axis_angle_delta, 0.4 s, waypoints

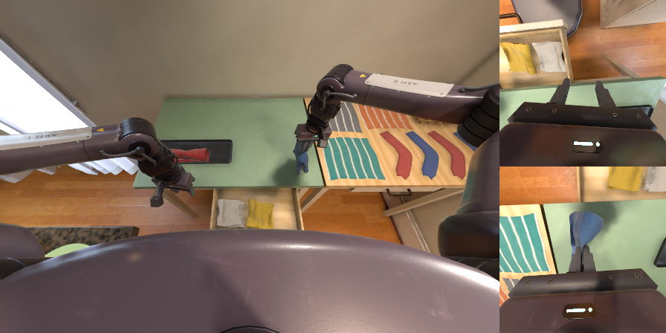R 517 -221 955, 0 0 -100, -6 100 0, 3. L 344 238 932, 0 0 -100, 17 99 0, 50. Base. Head 0 60. Camera 123 0 1504, 49 0 -87, 0 -100 0

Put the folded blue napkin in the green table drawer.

right position: -15.9 2.3 -1.7; rotation: -0.11 0.09 -0.99 2.2; gripper: 0.2
left position: 0.0 0.0 0.0
base: 0.0 0.0 0.0
head: 0.0 -0.1
